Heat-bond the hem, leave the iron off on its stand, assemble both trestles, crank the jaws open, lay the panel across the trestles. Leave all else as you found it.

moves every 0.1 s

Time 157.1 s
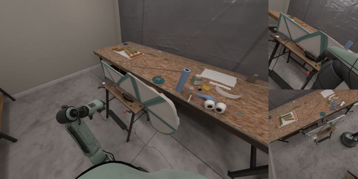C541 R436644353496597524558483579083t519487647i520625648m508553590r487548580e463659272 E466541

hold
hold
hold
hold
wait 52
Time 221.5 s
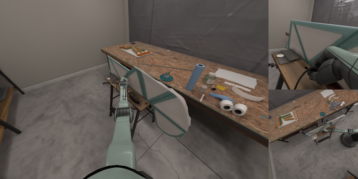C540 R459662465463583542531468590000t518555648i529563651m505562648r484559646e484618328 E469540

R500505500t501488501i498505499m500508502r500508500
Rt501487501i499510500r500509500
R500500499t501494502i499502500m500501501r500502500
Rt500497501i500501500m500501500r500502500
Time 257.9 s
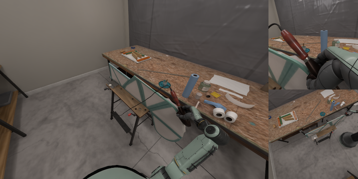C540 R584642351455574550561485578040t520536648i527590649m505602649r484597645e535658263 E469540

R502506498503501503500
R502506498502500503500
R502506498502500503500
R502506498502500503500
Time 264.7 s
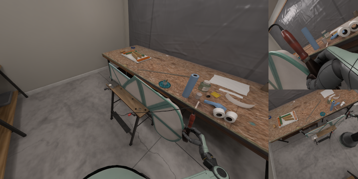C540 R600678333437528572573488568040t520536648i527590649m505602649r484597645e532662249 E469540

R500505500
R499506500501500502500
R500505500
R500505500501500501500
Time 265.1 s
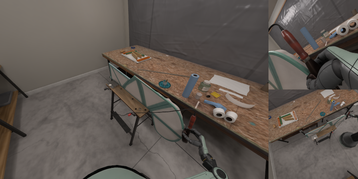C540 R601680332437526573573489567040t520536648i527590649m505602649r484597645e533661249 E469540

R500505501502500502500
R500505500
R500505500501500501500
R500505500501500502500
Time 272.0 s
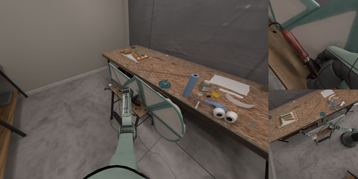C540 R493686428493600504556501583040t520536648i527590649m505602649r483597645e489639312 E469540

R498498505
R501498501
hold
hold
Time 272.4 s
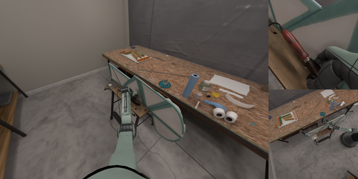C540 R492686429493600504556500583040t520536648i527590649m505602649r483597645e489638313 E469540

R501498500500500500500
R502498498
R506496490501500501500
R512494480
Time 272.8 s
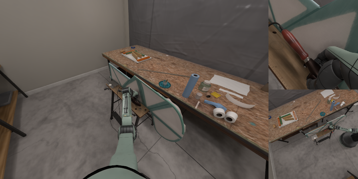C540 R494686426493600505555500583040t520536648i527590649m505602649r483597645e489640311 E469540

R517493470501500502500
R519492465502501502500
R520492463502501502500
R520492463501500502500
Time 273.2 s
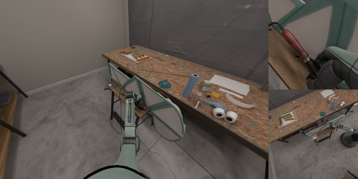C540 R502683412491599508556499583040t520536648i527590649m505602649r483597645e493651299 E469540

R520492463501500502500
R521492463501500502500
R520492463501500503500
R520492463501500502500
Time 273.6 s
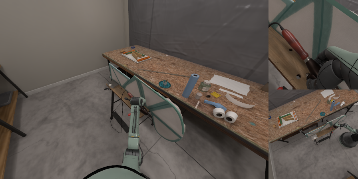C540 R510680396487599511556498583040t520536648i527590649m505602649r483597645e497659285 E469540

R520493463501500502500
R520493463501501502500
R521492463502501502500
R522492463502500502500
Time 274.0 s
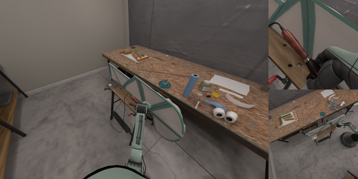C540 R519677380485598514557497582040t520536648i527590649m505602649r483597645e500664273 E469540

R522494463502500503500
R523495463503500504500
R526495462504501505500
R529496461505501506500
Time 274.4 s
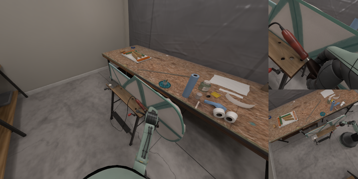C540 R530675364479596520558496581040t520536648i527590649m505602649r483597645e501668259 E469540

R531498462507501508500
R532500464508501509500
R532501465508502508500
R532502467508502508500
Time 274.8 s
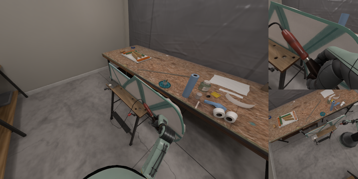C540 R543675349467589532560494580040t520536648i527590649m505602649r483597645e499669247 E469540

R532502467508502509500
R532502467508502509500
R532502467508502509500
R532502466509501509500
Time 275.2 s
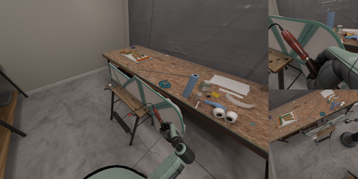C540 R557676335456579544563492577040t519536648i527590649m505602649r483597645e498670243 E469540

R533502465509501509500
R534503464509502509500
R534503464509502510500
R534503465509501510500
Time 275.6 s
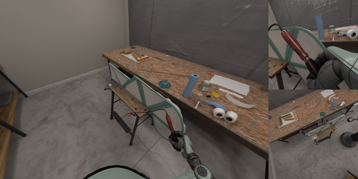C540 R571677320447564556566490574040t519536648i527590649m505602649r483597645e503669242 E469540

R535504470509501510500
R536506479509502510500
R534508491509502510500
R531510504509501510500
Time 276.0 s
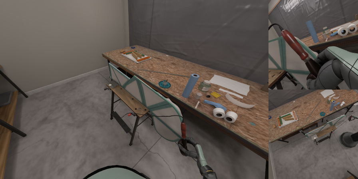C540 R586679313440547565569490571040t519536648i527590649m505602649r483597645e515668242 E469540

R529510512509501509500
R527510515508502509500
R526510516508502509500
R526510516508502508500
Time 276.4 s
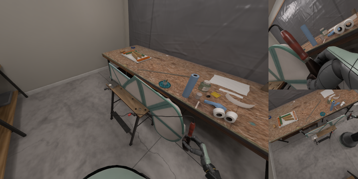C540 R598683320435529571572490569040t519536648i527590649m505602649r483598645e529664245 E469540

R524510515507502507500
R520510513506502507500
R514509511505502505500
R505508508
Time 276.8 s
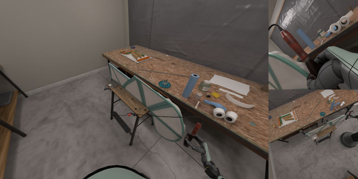C540 R606687326435517574574491567040t518536648i527590649m505602649r483598646e541658248 E469540

R499506504
R499503501500501500500
hold
hold
hold
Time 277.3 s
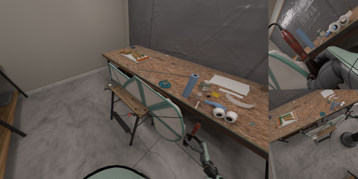C540 R605689326435517574574491566040t518536648i527590649m505602649r483598646e541658248 E469540

hold
Rt503528490m502488499r500492499
hold
R498500502
R496501504501500501500
R494501505
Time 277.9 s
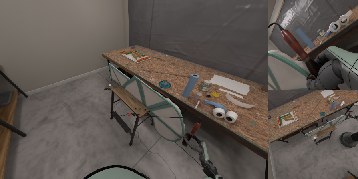C540 R605689327435516575574491566040t519536648i527590649m506602649r483597645e541658249 E469540

R494501506
R495501505
R497501504
R498500502
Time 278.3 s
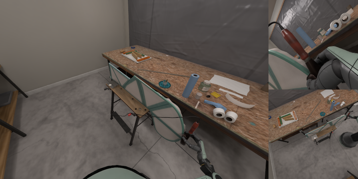C540 R603690330435516575574491566040t519536648i527589649m506602649r483597645e539658249 E469540

hold
R499501501
R499502501501500501500
R499502501
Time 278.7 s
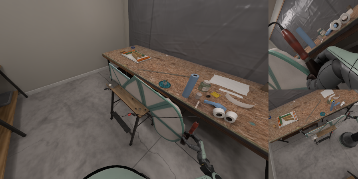C540 R603691330435515575574491566040t519536648i527589649m506602649r483597645e540658250 E469540

R499502500
R498502500
R498502501501500501500
R499502501
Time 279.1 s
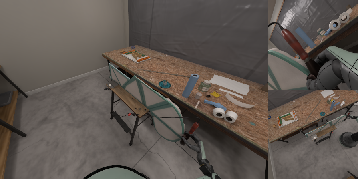C540 R603692329435514575575491566040t519536648i527589649m506602649r483597645e540658250 E469540

R499503501
R499503501
R498502501501499501500
R498502501
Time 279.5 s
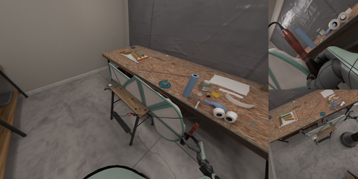C540 R603693329435513575575491566040t519536648i527589649m506602649r483597645e542657250 E469540

R498503500
R498503500
R499502501501500501500
R499502501
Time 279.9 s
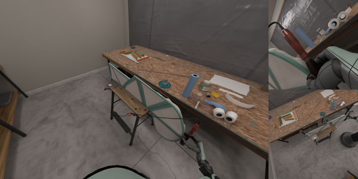C540 R603694329435512575575491566040t519536648i527589649m506602649r483597645e543656250 E469540

R499502501
R498503501
R498503501501500501500
R498503500
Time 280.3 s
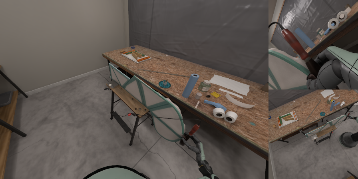C540 R603695329435510575575491566040t519536648i527589649m506602649r483597645e544656250 E469540

Rt503529489i500492499m500488499r501492499
R499502501
R499503501
hold
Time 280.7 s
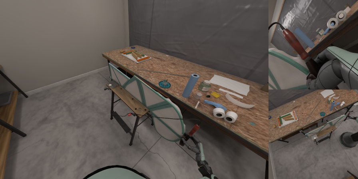C540 R603696329435510575575491566040t520536648i527590649m505602649r483597645e546655250 E469540

hold
hold
R498499500501500501500
hold
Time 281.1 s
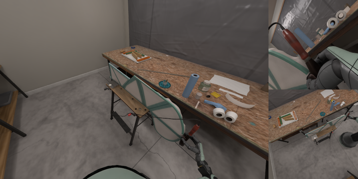C540 R603696329435509576575491565040t520536648i527590649m505602649r483597645e546655250 E469540

hold
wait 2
R503496496
R505492492499499499500
R502489488498499498500
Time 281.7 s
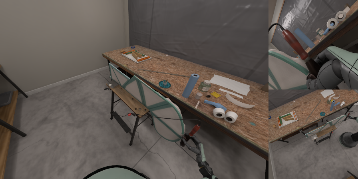C540 R604695327435510575575491566040t520536648i527590649m505602649r483597645e546655249 E469540

R494489486496500496500
R486489486495500494500
R481489487495499494500
R479490488494498494500
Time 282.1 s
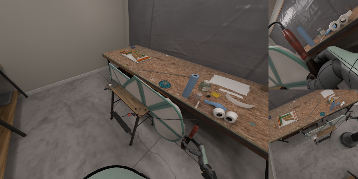C540 R599691321435521573573491567040t520536648i527590649m505602649r483597645e534661246 E469540

R477490487493498492500
R475488485493499491500
R472487485492498491500
R470487488491498490500
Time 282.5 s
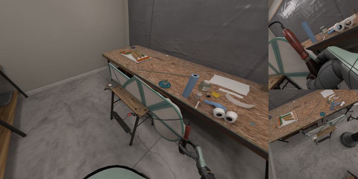C540 R588687315438539568571490570040t520536648i527590649m505602649r483597645e519667243 E469540

R468487497490498489500
R465488510490497489500
R464488522490497489500
R465489530490497490500
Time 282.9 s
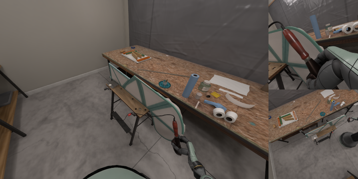C540 R574683318445559558567490573040t520536648i527590649m505602649r483596645e504669242 E469540

R465490534490498490500t501528490i500491499r501493499
R466490536491498489500
R467490535492498490500
R468491534492498490500
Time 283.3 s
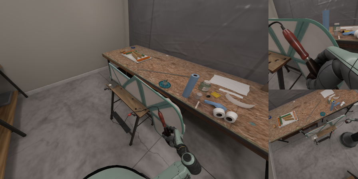C540 R559680333454576546564492577040t520536648i527590650m505602649r483596645e498670242 E469540

R469491533492499490500
R469491532492499491500
R470491532492498491500
R470492532492498491500
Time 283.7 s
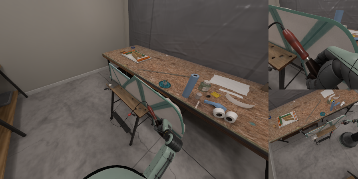C540 R546678347465587533561494579040t520536648i527590650m505602649r483596645e498670244 E469540

R470492531492499491500
R469492533493499491500
R469493535493498492500
R470496536493498493500
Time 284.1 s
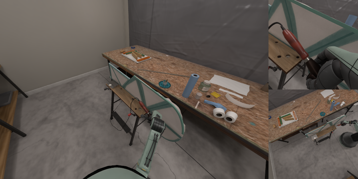C540 R533676361477595521559496581040t520536648i527590650m505602649r483596645e501669255 E469540

R472498537494499494500
R474500536496499495500t500528489
R477501535497499496500
R479502535498499497500
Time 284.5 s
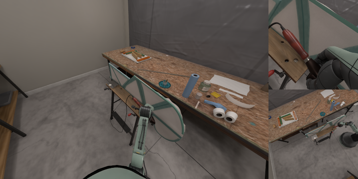C540 R521677376485598512557499582041t520536648i527590650m505602649r483596645e500665269 E469540

R480503536499499498500
R480505536499499498500
R480505536499500498500
R480504536499500498500
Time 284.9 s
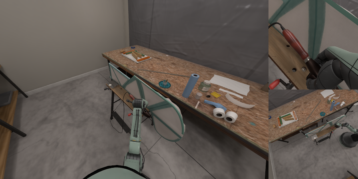C540 R512680392488599509557500582040t520536648i527590650m505602649r483596645e498660282 E469540

R480504536500500498500
R480505536500500498500
R480505536499499498500
R481504536499499498500
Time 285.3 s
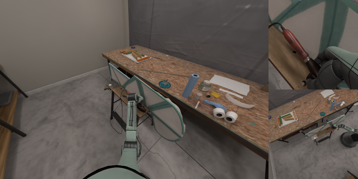C540 R503683408491599505556501583040t520536648i527590650m505602649r483596645e494653296 E469540

R481504536500500498500
R481504535500500498500t499528490r501493499
R482504535500500498500
R485503529500500499500
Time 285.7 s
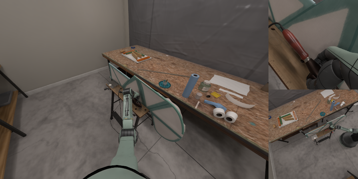C540 R495685424494600503556501583041t520536648i527590650m505602649r484596645e490642310 E469540

R491501518500500499500
R496500509
hold
R501498500
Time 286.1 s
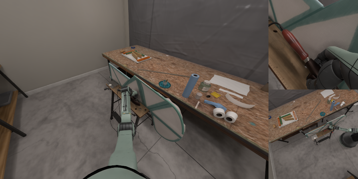C540 R492687429495600502555501583041t520536648i527590650m505601649r484596645e488637315 E469540

hold
hold
R501499500
R501504500
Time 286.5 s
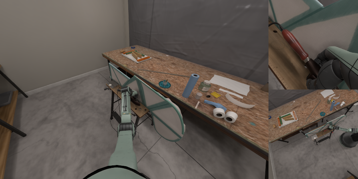C540 R492687429495600503555500583041t520536648i527590650m505601649r484596645e488637314 E469540

R501511500
R501515500
R501515500
R501511500
